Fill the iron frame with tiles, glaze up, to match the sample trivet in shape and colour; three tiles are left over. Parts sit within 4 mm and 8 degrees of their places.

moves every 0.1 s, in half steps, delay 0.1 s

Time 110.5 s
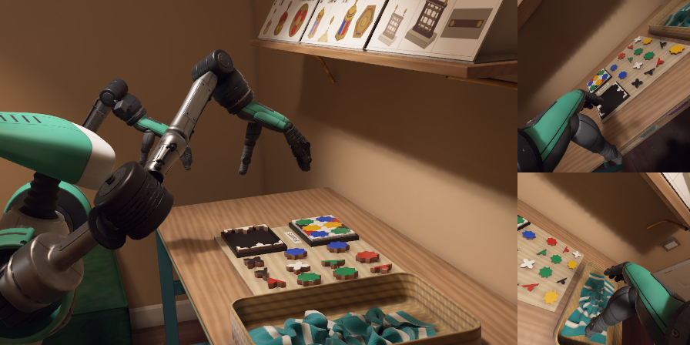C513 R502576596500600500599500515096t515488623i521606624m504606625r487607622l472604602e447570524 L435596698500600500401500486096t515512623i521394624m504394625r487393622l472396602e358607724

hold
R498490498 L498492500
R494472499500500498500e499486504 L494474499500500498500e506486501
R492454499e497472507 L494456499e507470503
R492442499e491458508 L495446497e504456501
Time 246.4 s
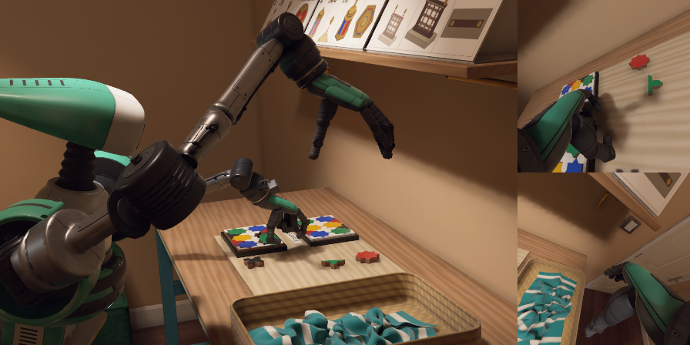C513 R534561549500600499600500494096t515488623i521606624m504606625r487607622l472604602e464557493 L511646683504600495417501444032t515485608i516421609m507457572r490459563l478460556e408623698

L548498428500504500500m500500501r500500502l500500502
L539498444500502500500
L532496454l501500502
L538496449500502500500r500501501e574348472
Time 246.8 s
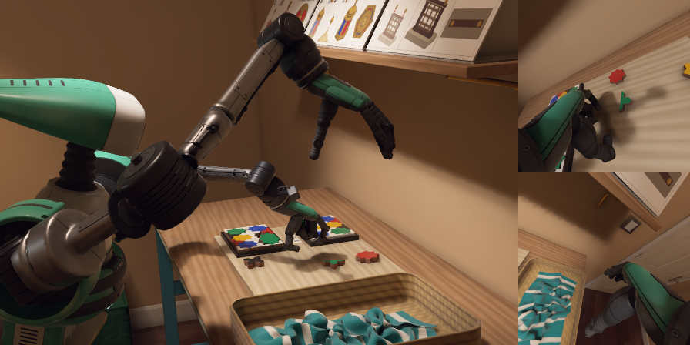C513 R534561549500600499600500494096t515488623i521606624m504606625r487607622l472604602e464557493 L521645669503600497416501445032t515485608i516421609m507457574r490459565l478460558e424597703

L548498430500504502500e594372449
L558500414500504502500l500500501
L561498410500504500500
L559498410502504500500
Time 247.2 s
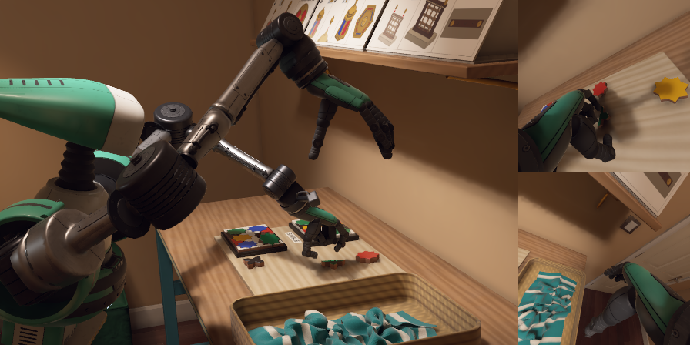C513 R534561549500600499600500494096t515488623i521606624m504606625r487607622l472604602e464557493 L532646654501600498415500447032t515485608i516421609m507457574r490460566l479461559e443569693

L557498412
L557500419500504500500e571494432
L550506426500504502500e562520448
L538514442e549534465
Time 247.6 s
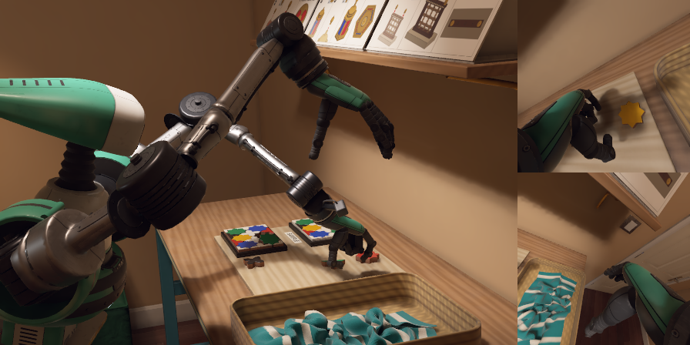C513 R534561548500600500600500494096t515488623i521606624m504606625r487607622l472604602e464557493 L544646635500600500414500449032t515485608i516421609m507457574r490460566l479461560e462562677

L527518459500502500500e536530473
L518514474
hold
L500500498
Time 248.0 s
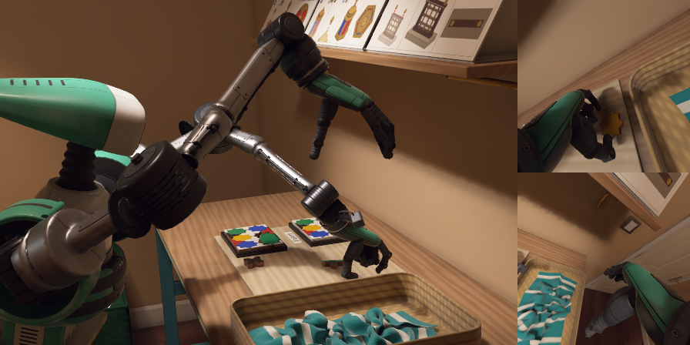C513 R534561549500600500600500494096t515488623i521606624m504606625r487607622l472604602e463557493 L550649627499600500413499450032t515485608i516421609m507457574r490460566l479461560e470567670

hold
hold
L500500502
hold
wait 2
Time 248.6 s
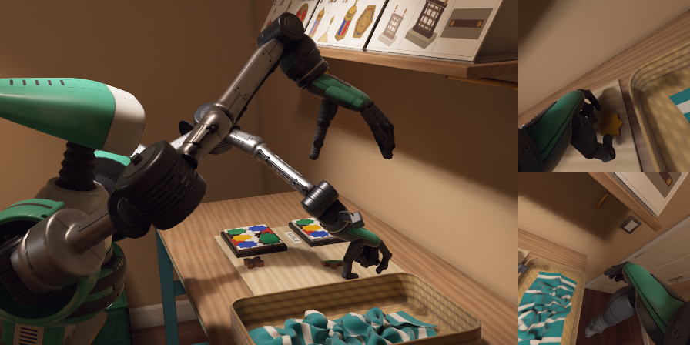C513 R534561548500600500600500494096t515488623i521606624m504606625r487607622l472604602e464557493 L550650627500600500413500450032t515485608i516421609m507457574r490460566l479461560e470568670

L498508500500502500500
L498518500500506500500
L500522500
L500520500t501498498i500503499
L500512498t501497499i500505499
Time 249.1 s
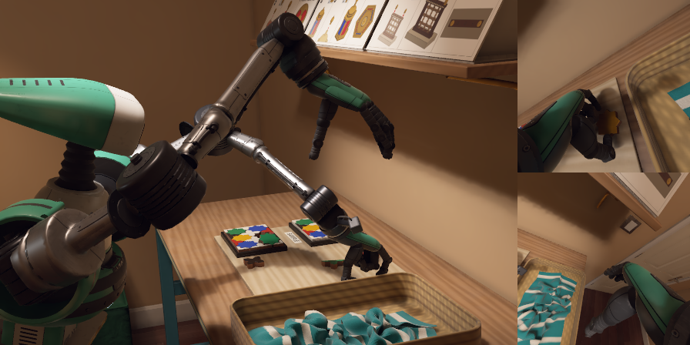C513 R534561549500600500600500494096t515488623i521606624m504606625r487607622l472604602e464557493 L549653627500600500412500452032t515485608i516421609m507457574r490460566l479461560e470569670

L500504500t500501500
Li501505500
L498500500t500497499i500502499
Lt501494498i501503498m500500498r500499498l500500498
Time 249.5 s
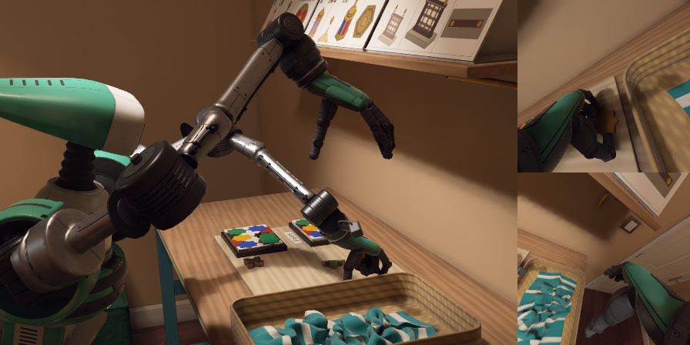C513 R534561548500600500600500494096t515488623i521606624m504606625r487607622l472604602e464557493 L550654627500600500412500452029t516485607i516425608m507457574r490460566l479461560e471569670

Lt501491498i501505498m500500497r500500497
Lt500494499m500500497r500500497l501500497
Li501508498m500500497r500500497
L500496500t500494498m500500497r500500497l501499498
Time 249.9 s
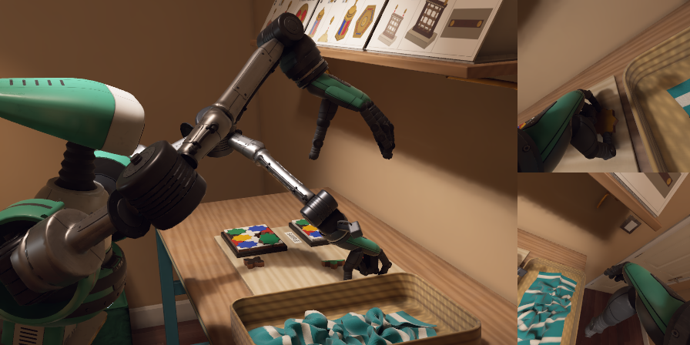C513 R534561548500600500600500494096t515488623i521606624m504606625r487607622l472604602e464557493 L549655627500600500412500452026t516482607i517425607m507457571r490460564l479461557e471569670

L500484500m500500497r500500497l501500498
L498470502i501507498m500500497r500500497l500500498
L490462514
L481462528500498500500m500500497r500499497l500500498
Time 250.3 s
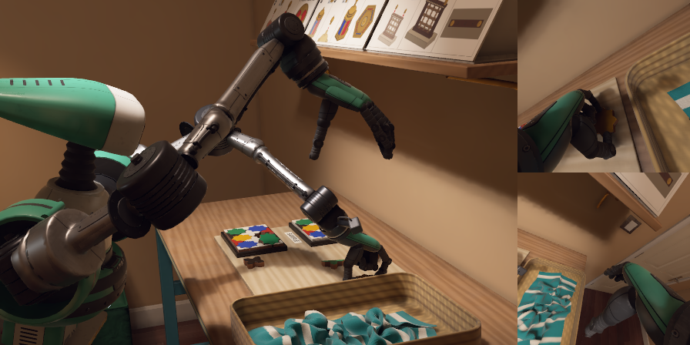C513 R534561549500600500600500494096t515488623i521606624m504606625r487607622l472604602e464557493 L549651627500600500412500452026t517482607i517425608m507457567r490460560l479460555e470568670

L470468546
L461476564500498500500
L453486579500496500500t499495499m500499498r499499499l500499499
L446494587500496500500
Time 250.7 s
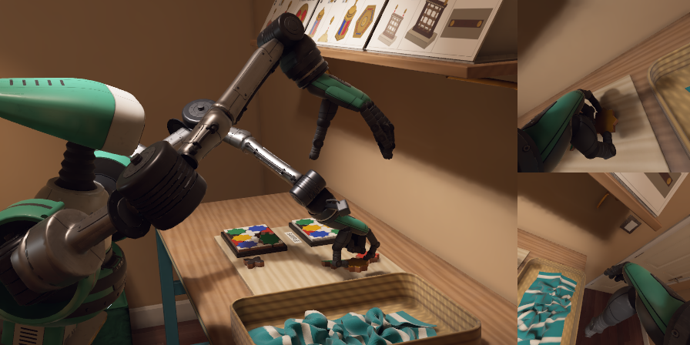C513 R534561548500600500600500494096t515488623i521606624m504606625r487607622l472604602e464557493 L543645637500600500413500451026t517481607i517425608m507457565r490459557l479460553e461566680

L443498589500496502500
L443500589500494502500m500499499r500499499l500499499
L445500591
L445500591500496500500
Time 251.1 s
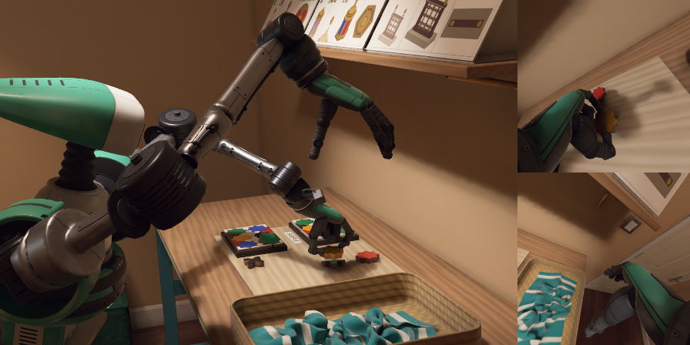C513 R534561549500600500600500494096t515488623i521606624m504606625r487607622l472604602e464557493 L532644656500600500415500448027t516482607i517425608m507455563r490458557l478459552e443574695

L445502589500496502500
L443502589502496502500
L443502591502494502500e413626501
L443502591e421600488
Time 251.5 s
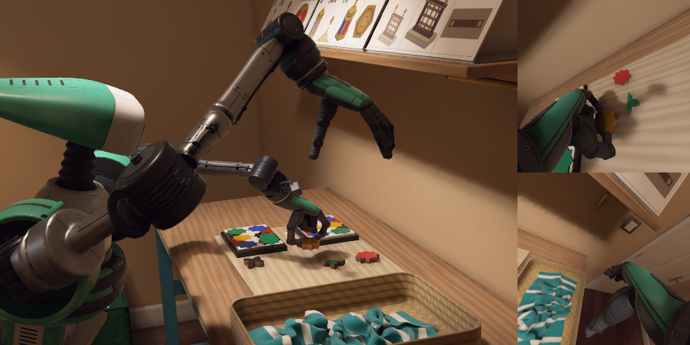C513 R534561549500600500600500494096t515488623i521606624m504606625r487607622l472604602e464557493 L520643676501600500416500446027t516482607i517425608m507455562r490458556l478458551e422599703

L444502593500494502500
L444500595
L442502596502496502500
L444502593502494502500
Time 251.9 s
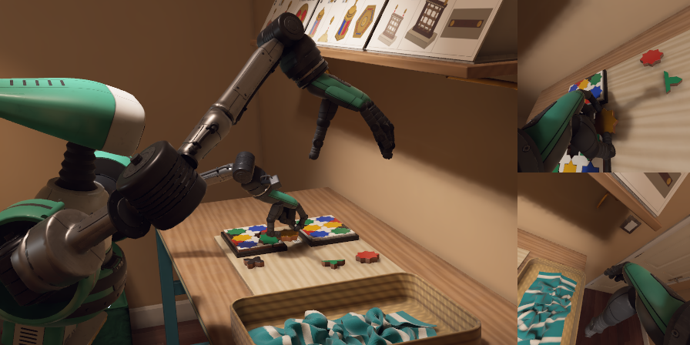C513 R534561548500600500600500494096t515488623i521606624m504606625r487607622l472604602e464557493 L508644696501600499418500443027t516482607i517425608m507455562r490458556l478458551e406618699

L450506582
L456510571500496502500e465516484
L467514555
L478514536502498500500
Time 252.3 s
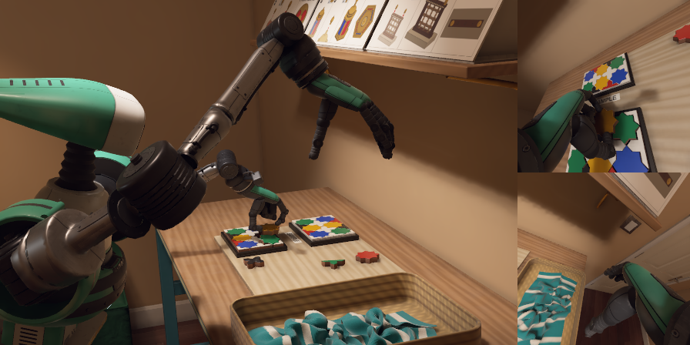C513 R534561549500600500600500494096t515488623i521606624m504606625r487607622l472604602e464557493 L496645714500600499420500440027t516482607i517425608m507455562r490458556l478458551e396626694

L489510518502498500500
hold
hold
L500498500
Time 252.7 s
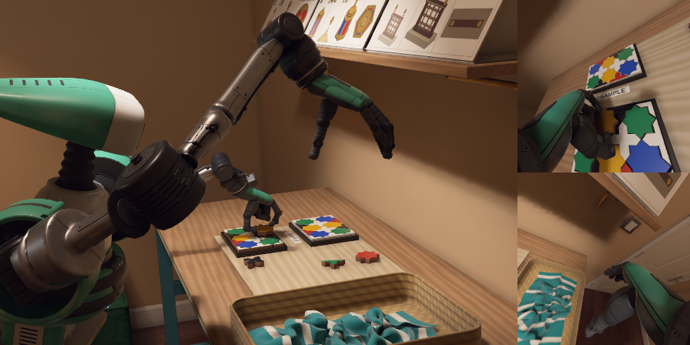C513 R534561549500600500600500494096t515488623i521606624m504606625r487607622l472604602e464557493 L494647719500600500420500439027t516482607i517425608m507455562r490458556l478458551e394627693

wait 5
L500498498
hold
hold
hold
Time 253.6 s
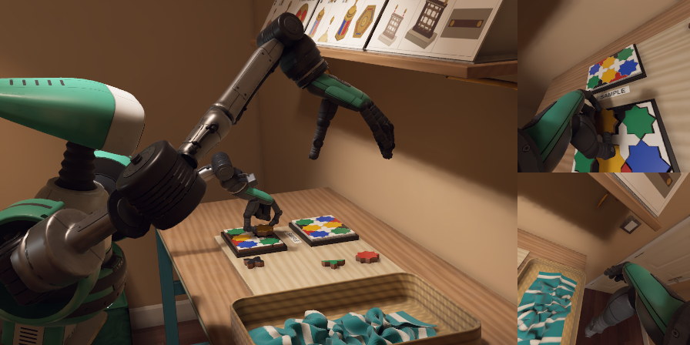C513 R534561549500600500600500494096t515488623i521606624m504606625r487607622l472604602e464557493 L494647719500600500420500439027t516482607i517425608m507455562r490458556l478458551e394627693

L500500498
L500502498500502500500
L500506498
L500508498
L500510498
L500508500
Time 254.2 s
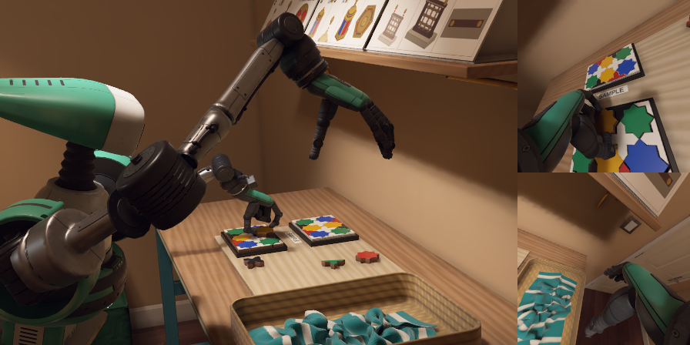C513 R534561549500600500600500494096t515488623i521606624m504606625r487607622l472604602e464557493 L494648719500600500420500440027t516482607i517425608m507455562r490458556l478458551e394627693

L500506500
L500500500
hold
hold
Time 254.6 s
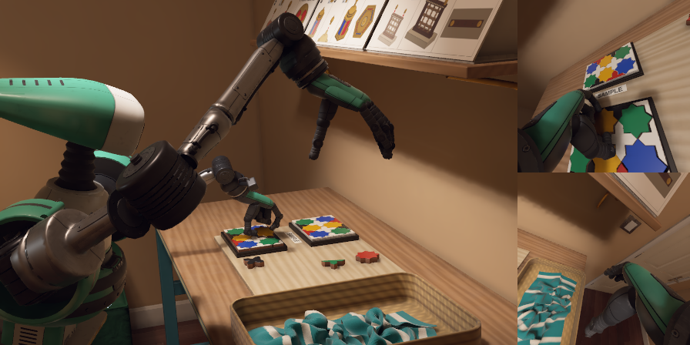C513 R534561548500600500600500494096t515488623i521606624m504606625r487607622l472604602e463557493 L494649718500600500420500440027t516482607i517425608m507455562r490458556l478458551e394627692

hold
hold
hold
L498498500r500499500
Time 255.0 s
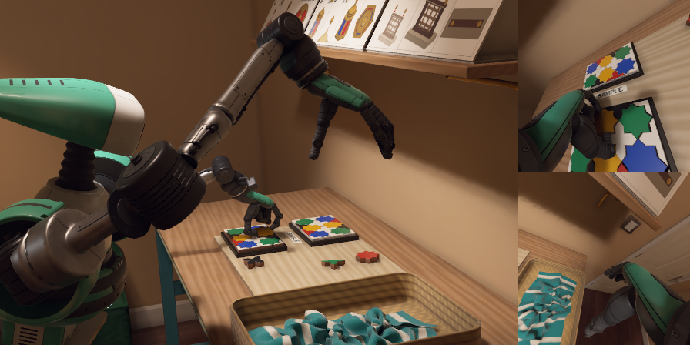C513 R534561549500600500600500494096t515488623i521606624m504606625r487607622l472604602e464557493 L494649718500600500420500440027t516482607i517425608m507455562r490458556l478458551e394627692

L498496500t500498499i500503499
Lt500501500i500499500r500501500
L500498500t499501500r500501500
Lt499502501i500498500
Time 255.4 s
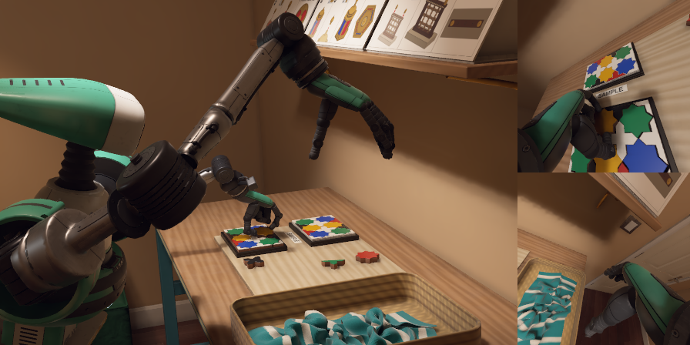C513 R534561549500600500600500494096t515488623i521606624m504606625r487607622l472604602e464557493 L494649718500600500420500440027t516482607i516425608m507455562r490457556l478458551e394627692

Lt500503501i500498500
Lt500502500i499498500m500501505r500502502l500501501
L500500502m500501506r500501506l501502505
L500502502t500498499i500503500m500501511r500501509l501502508
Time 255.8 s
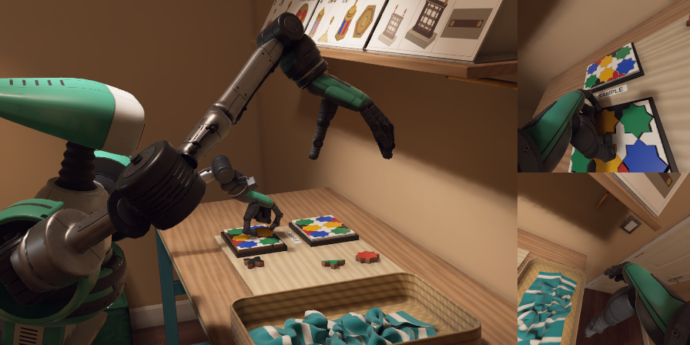C513 R534561549500600500600500494096t515488623i521606624m504606625r487607622l472604602e464557493 L494649718500600500420500440031t516485608i516422608m507456565r490459557l478459552e394627692

Lt501495499i501505500
Li501505500r500500504
L500500500t500499500i500501500
Lt500498500i500503499m500500499r500500499
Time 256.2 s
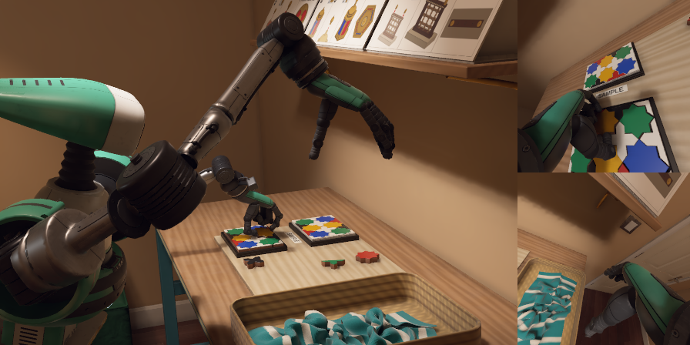C513 R534561549500600500600500494096t515488623i521606624m504606625r487607622l472604602e464557493 L494649719500600500420500440027t516483607i517425608m507456574r490460566l479461559e394627692

Lt500495499i501506498m500500497r500500497l500500497
Lt500494499
Lt500493499i501508498m500500497r500500497l501500497
Lm500500497r500500497l501499498
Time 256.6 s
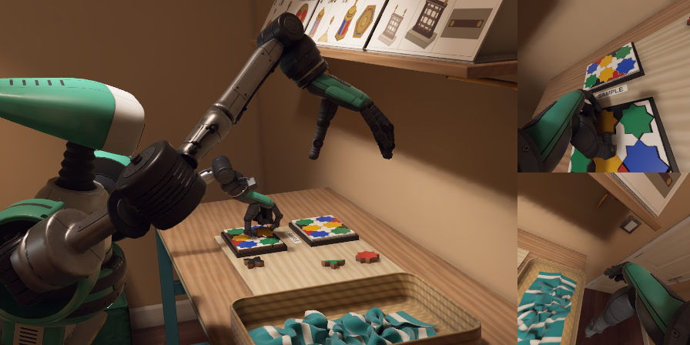C513 R534561549500600500600500494096t515488623i521606624m504606625r487607622l472604602e464557493 L494649719500600500420500440026t516482607i517425608m507456571r490460563l479461557e394627692

Lm500500497l501499498
Lm500500497r500500497l500500498
Lm500500497l500500498
Lm500500497r500499497l500500498
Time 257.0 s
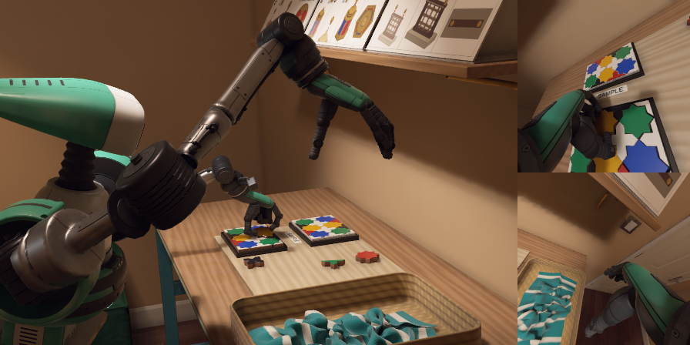C513 R534561548500600500600500494096t515488623i521606624m504606625r487607622l472604602e464557493 L494649719500600500420500440026t516482607i516426608m507456568r490460560l479460554e394627692

hold
Lm500500497l500499498
L498500500m500499498r499499499
hold
hold
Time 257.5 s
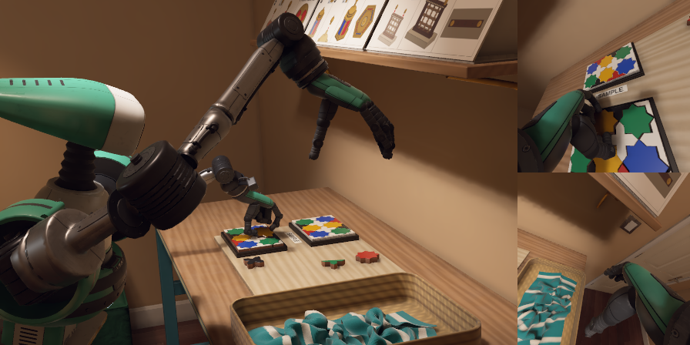C513 R534561548500600500600500494096t515488623i521606624m504606625r487607622l472604602e464557493 L494649719500600500420500440026t516482607i516426608m507456564r490459557l479459552e394627692

L498498500494500489500t500493498i501508497m500499499r500499499l500499500
L498496500488502478500
L496496501485504470500
L496498501482504467500
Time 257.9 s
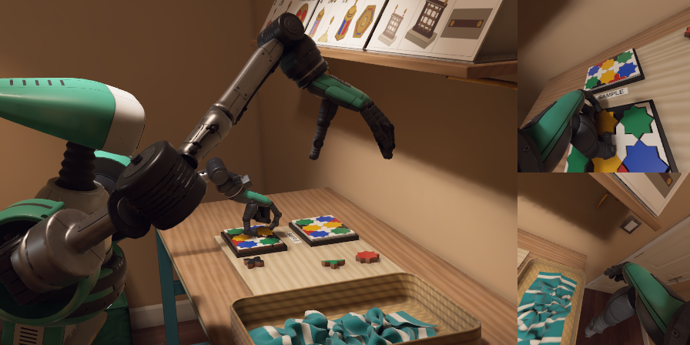C513 R534561549500600500600500494096t515488623i521606624m504606625r487607622l472604602e464557493 L494649719511599494420505441027t516482607i516426608m507454563r490458556l478458551e392631690

L498498500482504469500
L500500500488502476500t501495499r500499499
L500500502494502487500t501495499i500502500m500501500r500499500
Lt501494499i500503500
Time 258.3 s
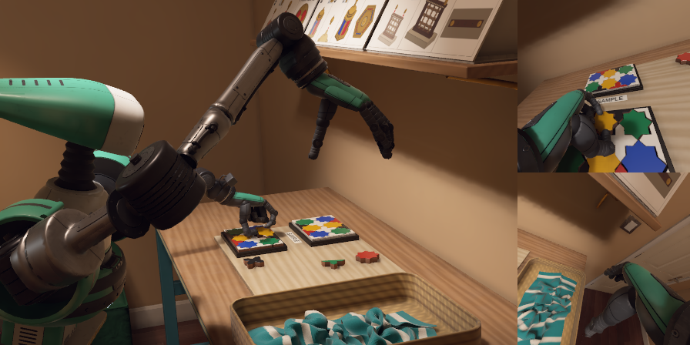C513 R534561548500600500600500494096t515488623i521606624m504606625r487607622l472604602e464557493 L494648718530594483420515442018t516477606i518433605m507454562r490457556l478458551e388638682

L502500500500500500500t500493499i500503500
Lt500494499
hold
L502502502i500501500r500500499
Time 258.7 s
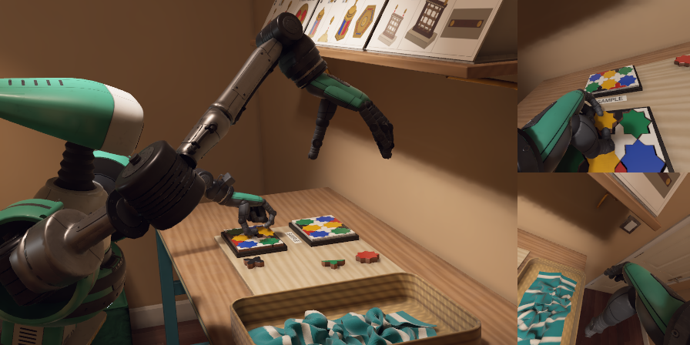C513 R534561548500600500600500494096t515488623i521606624m504606625r487607622l472604602e463557493 L494648718531594483420515442014t517475606i518436605m507455563r490457556l478458551e387639681

L502502502
hold
hold
hold
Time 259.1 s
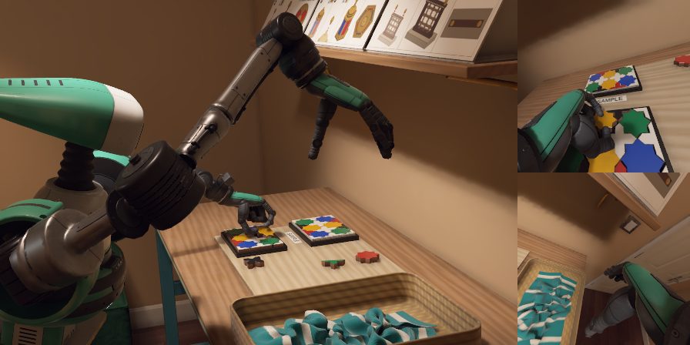C513 R534561548500600500600500494096t515488623i521606624m504606625r487607622l472604602e464557493 L493648718531594483420515442012t518473606i518437605m507455563r490457556l478458551e387639681

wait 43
L502502502
hold
L502502502
hold
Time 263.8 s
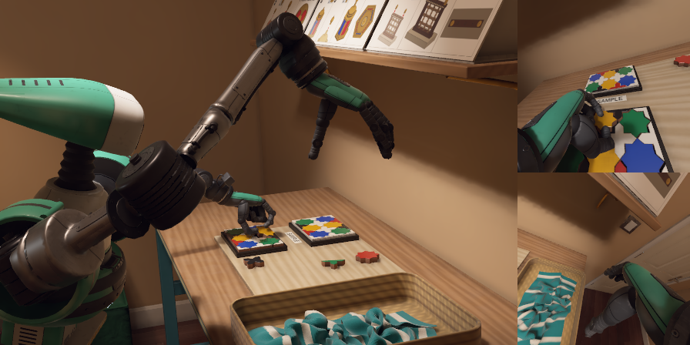C513 R534561548500600500600500494096t515488623i521606624m504606625r487607622l472604602e464557493 L493648718531594483420515442011t518472606i518437605m507455563r490457556l478458551e387639681

Lt500498500i500499500
Lt499502501i499496501m500501504r500502502l501501502
Lt498506501i498491502m500500507r500502506l501503504
Lt497508501i498489502m500499508r500503507l501502507
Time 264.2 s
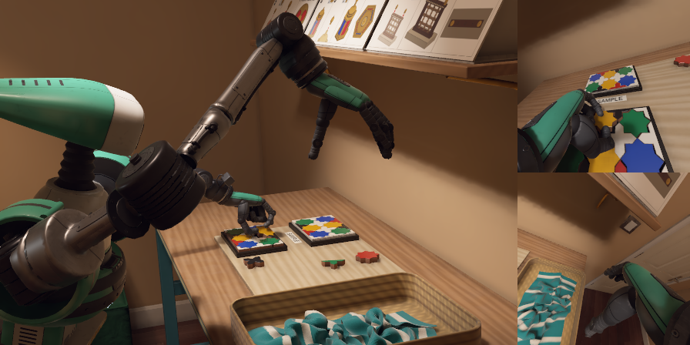C513 R534561548500600500600500494096t515488623i521606624m504606625r487607622l472604602e464557493 L493648718531594483420515442012t518472606i518436606m507456563r490458556l478458552e387639681

Lt498508501m500500506r500501503
Lt500504499m500501505r500501503l500500503
Lt501502499l500500502
Lr500500502
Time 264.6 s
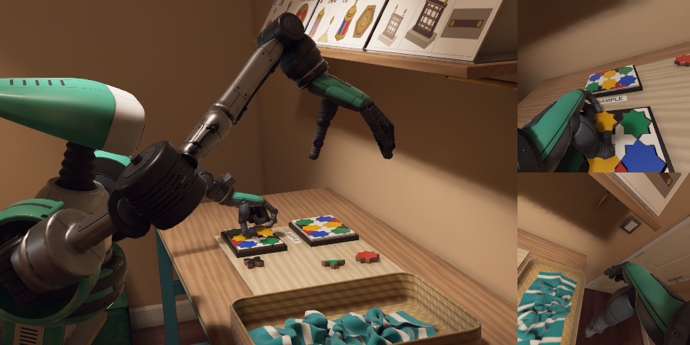C513 R534561549500600500600500494096t515488623i521606624m504606625r487607622l472604602e464557493 L494648718530594483420515442026t516482607i516425608m507456573r490460563l479460558e387639681

Lr500500502
hold
Lr500499501
Lr500499501
hold
L500496500
L500486500
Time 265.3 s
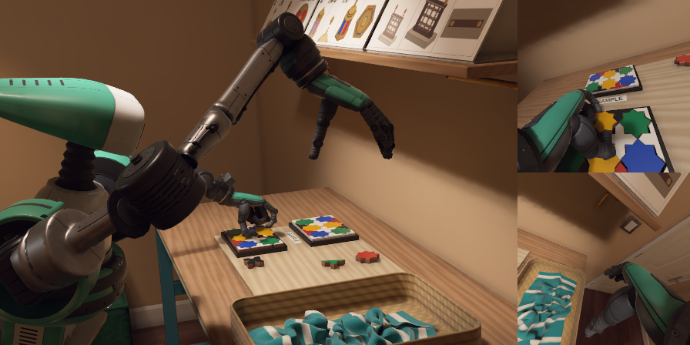C513 R534561549500600500600500494096t515488623i521606624m504606625r487607622l472604602e464557493 L494648718530594483420515442026t516482606i516425608m507457574r490460566l479461560e387639681

L500480500500498500500
L498488500501492504500
L496496501503484508500
L494500501506476511500
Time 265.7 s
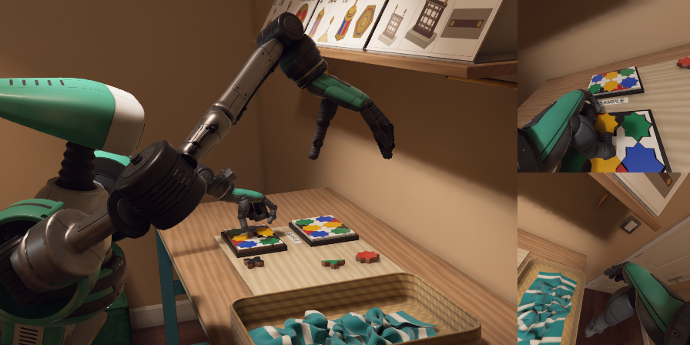C513 R534561549500600500600500494096t515488623i521606624m504606625r487607622l472604602e464557493 L493645718529594485422514439026t516482606i516425608m507457574r490460566l479461560e388638682

L490500502505470515500
L488502502506464519500
L488502502506458521500
L489502504504458524500
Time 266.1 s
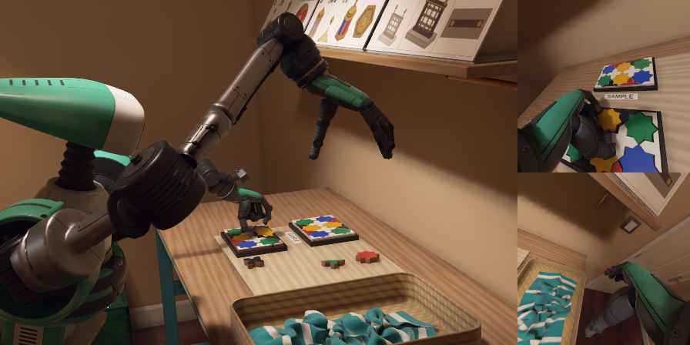C513 R534561549500600500600500494096t515488623i521606624m504606625r487607622l472604602e464557493 L491646719520598495438509422026t516482606i516425608m507457574r490460566l479461560e389636685

L489500504502460524500
L491500504502464520500
L492500503499470518500
L494502501499478514500
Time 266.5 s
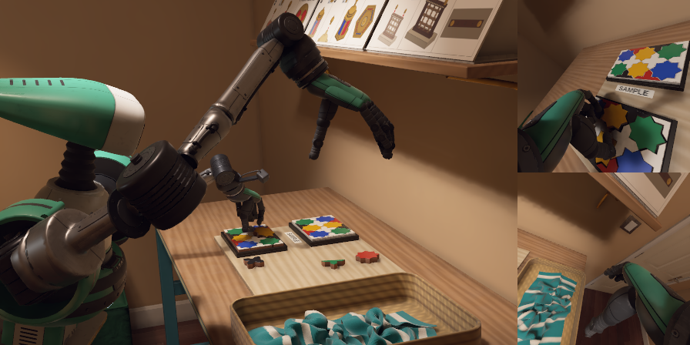C513 R534561549500600500600500494096t515488623i521606624m504606625r487607622l472604602e464557493 L488646720506600500462502407026t516482606i516425608m507457574r490460566l479461560e395631691

L496502501500486510500
L498508500
L498516500e496496501
L498518500500500500500e492498499
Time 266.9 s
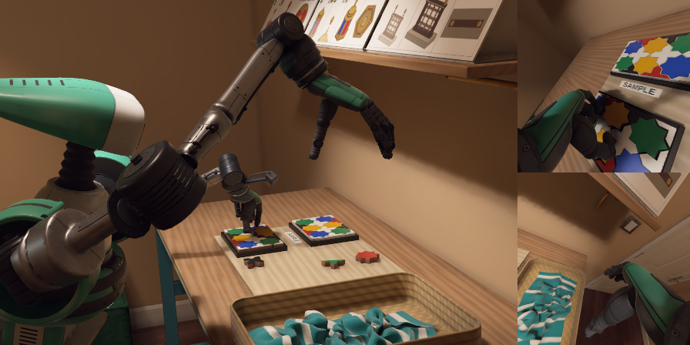C513 R534561549500600500600500494096t515488623i521606624m504606625r487607622l472604602e464557493 L487648720500600500471500404026t516482606i516425608m507457574r490460566l479461560e399628693

L500514500
L500508500
L500502500
hold
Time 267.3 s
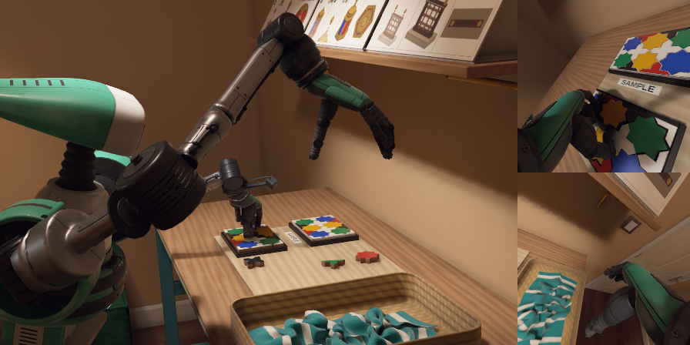C513 R534561548500600500600500494096t515488623i521606624m504606625r487607622l472604602e464557493 L487650720500600500471500404026t516482606i516425608m507457574r490460566l479461560e398628693

hold
Li500499500
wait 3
L500498500
L500498498
L499498494
L501498492
L501498494
